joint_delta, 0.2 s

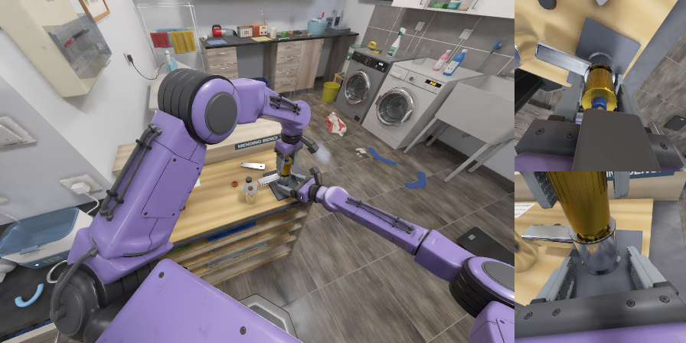R joints 77 21 76 80 -30 -9 112, 581 117 41, 33 86 -39, 93 -35 0, 78. L joints 133 -6 11 74 14 -69 96, 590 139 132, 0 0 -100, 88 -47 0, 54. Torso joints 755. Base. Head 26 48. Camera 117 34 610, 60 29 -74, 44 -90 0

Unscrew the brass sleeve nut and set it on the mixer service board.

R502486481480501494507500 L473559571484400477178500 T499 B500500500
